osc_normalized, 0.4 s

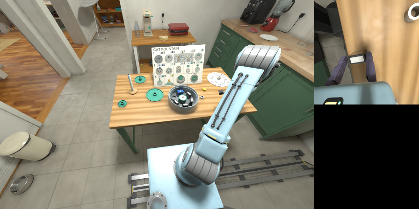R 402 -323 901, -3 42 -91, 100 8 0, 47. Base. Camera 14 176 1490, 60 -7 -80, -12 -99 0

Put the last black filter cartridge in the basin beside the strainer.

[-0.001, 0.000, -0.003, -0.013, 0.002, 0.001, 0.28, 0.000, 0.000, 0.000]
